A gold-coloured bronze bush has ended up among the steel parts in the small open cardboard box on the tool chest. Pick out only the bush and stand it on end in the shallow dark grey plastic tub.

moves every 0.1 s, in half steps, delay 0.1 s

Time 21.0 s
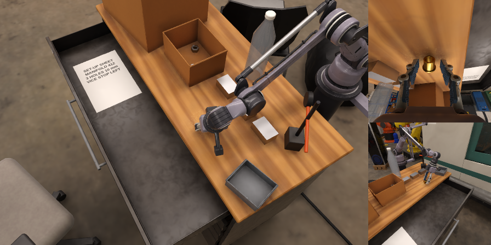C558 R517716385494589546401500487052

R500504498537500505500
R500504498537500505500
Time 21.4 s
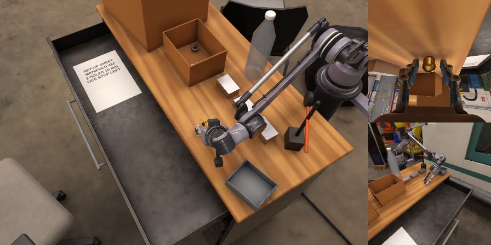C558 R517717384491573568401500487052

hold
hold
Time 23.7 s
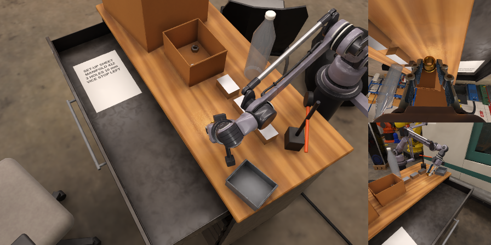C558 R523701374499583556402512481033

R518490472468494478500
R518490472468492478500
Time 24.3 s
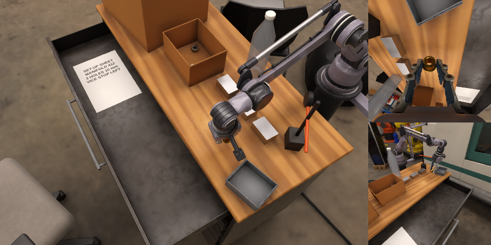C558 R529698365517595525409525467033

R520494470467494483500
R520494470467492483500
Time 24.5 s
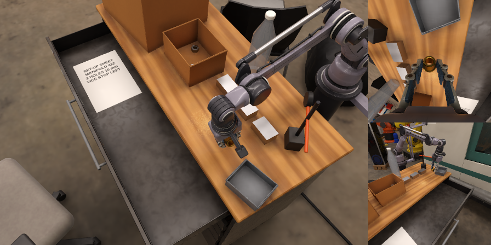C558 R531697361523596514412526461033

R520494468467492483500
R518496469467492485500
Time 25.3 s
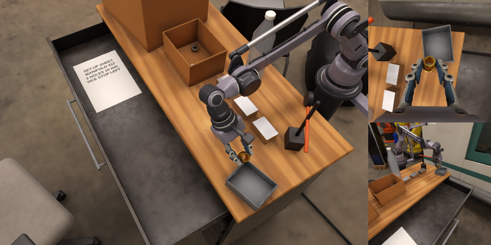C558 R540695348544585471423519439033

R520502472465494489500
R520506470465494489500
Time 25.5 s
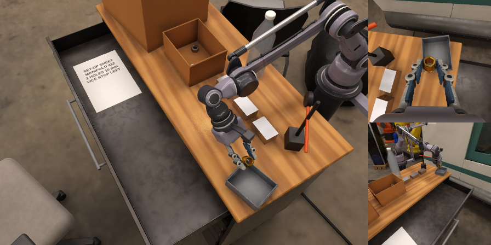C558 R542696345549578461425514435033

R521514466465494489500
R523520466467496491500
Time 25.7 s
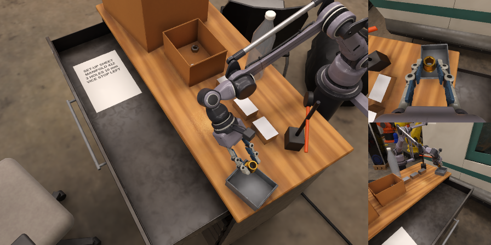C558 R544697341553570452427508432033

R520528472475498494500
R515532481486498497500
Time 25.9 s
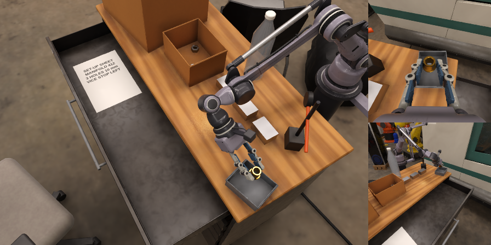C558 R546699338556562445428502430033

R507520489494498498500
R502506498498500498500
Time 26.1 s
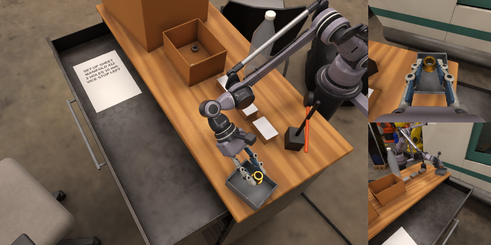C558 R548703336556559443429500430033

hold
hold
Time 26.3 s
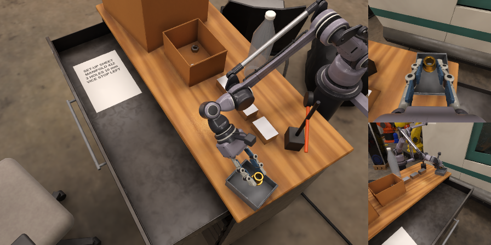C558 R548703336557559442429500430033

R498524494
R495548488500502500500
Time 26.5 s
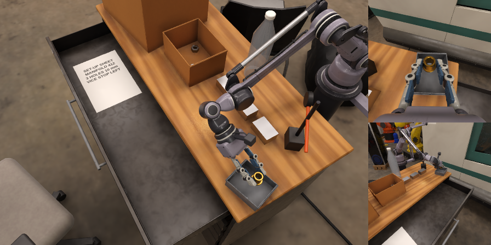C558 R548703336557559442429500430033

R495552490
R498546496
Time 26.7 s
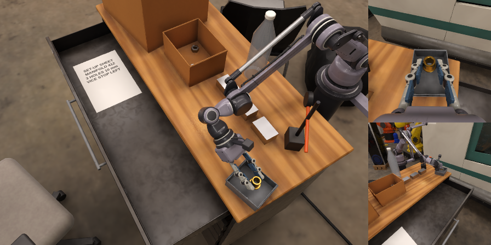C558 R547710334556558442428500430033

R500534500
R500522500
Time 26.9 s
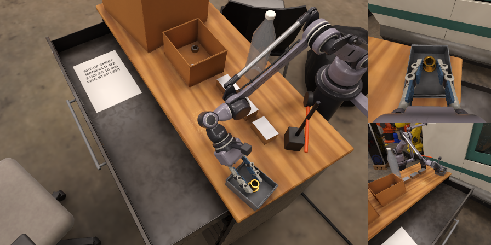C558 R547714334556558442428500431033

hold
R500502500
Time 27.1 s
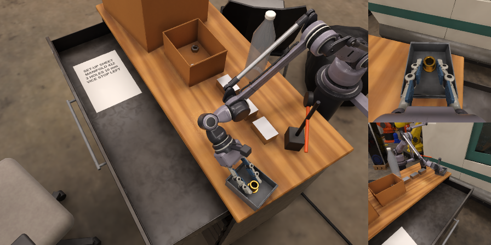C558 R547716334556559442428500431033

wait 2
R500502500
R500506500
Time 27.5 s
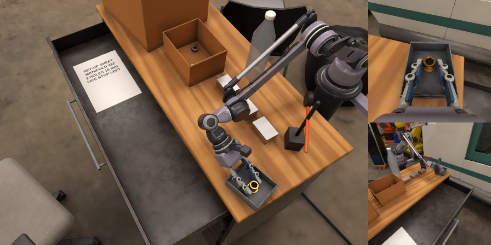C558 R547716334556559442428500430033

hold
hold
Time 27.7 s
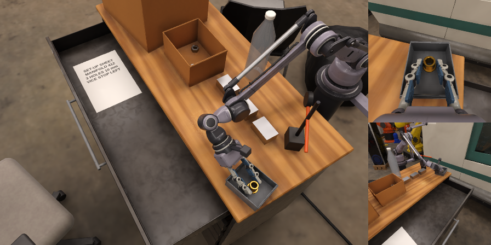C558 R547717334556558442428500430033

R500504500500500502510
R500504500500500502508
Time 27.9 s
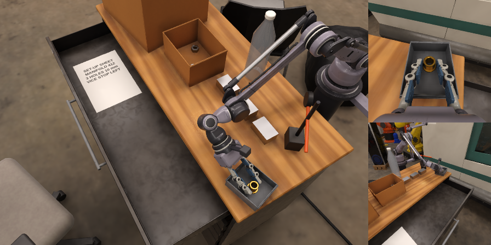C558 R547717334557558442428500430033

hold
hold
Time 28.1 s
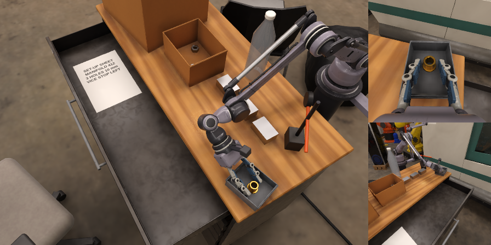C558 R547717334556559442428500430043

R500488502
R498468502
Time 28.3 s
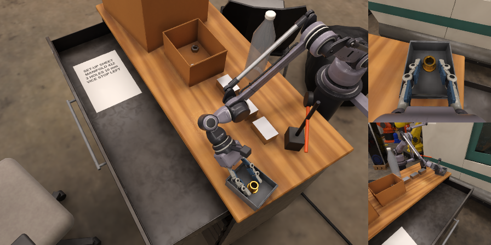C558 R547717334556559442428500430041

R494448506502500502500
R489432511502502506500
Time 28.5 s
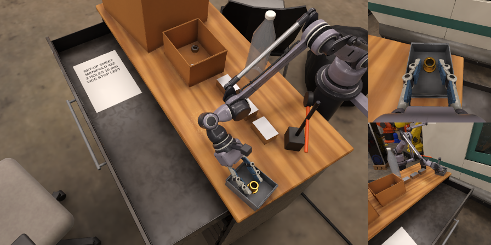C558 R547714334556559442428499430041

R483428515505504512500
R481436518510504521500
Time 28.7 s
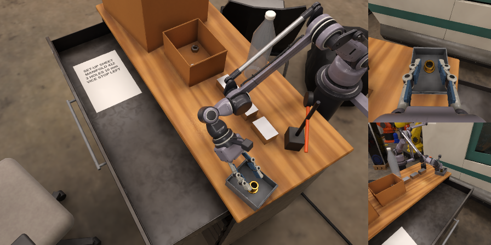C558 R546707335555561442428499431041

R480444520510506527500
R476448520510506527500
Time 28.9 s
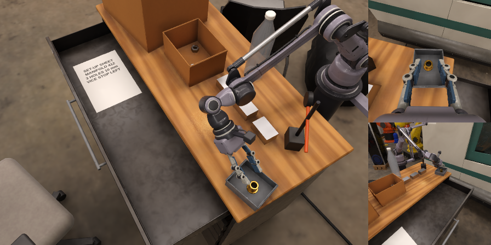C558 R544699337549567444427496432041

R476452522508506523500
R480460522505504518500
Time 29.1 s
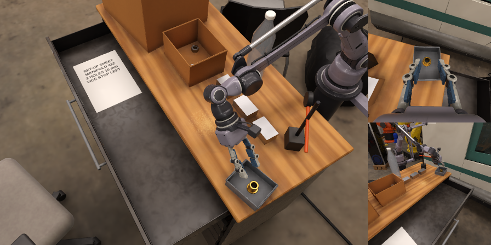C558 R541694340540573445426491433041

R485472515503502510500
R493488507
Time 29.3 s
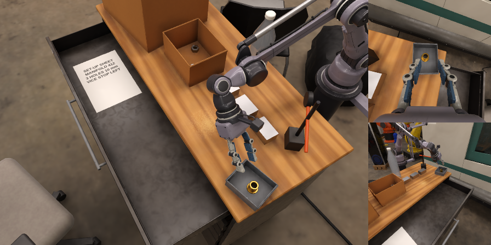C558 R539689342534577447426487434041

hold
hold
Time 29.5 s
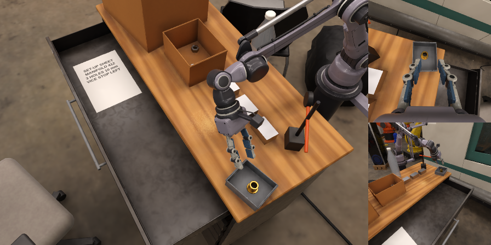C558 R538687343533578447426487434041

hold
hold
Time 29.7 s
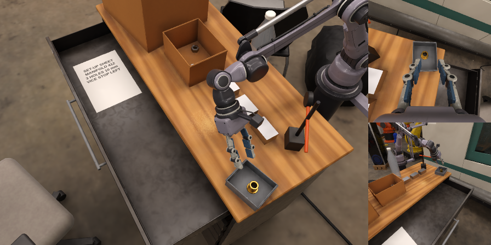C558 R538688343533578447426487434041

hold
hold
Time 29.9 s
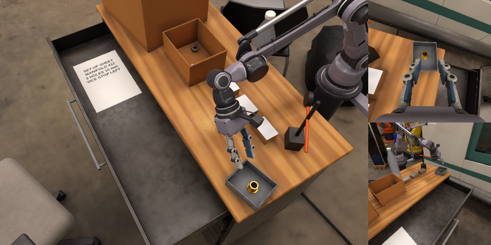C558 R538688343533578447426487434041

hold
hold
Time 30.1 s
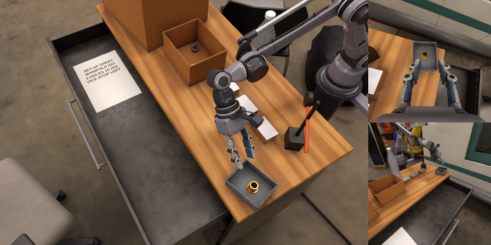C558 R538688343533578447426487434041

hold
hold
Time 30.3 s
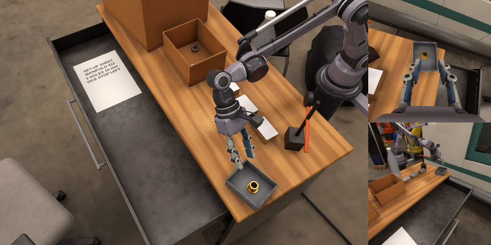C558 R538688343533578447426487434041

done
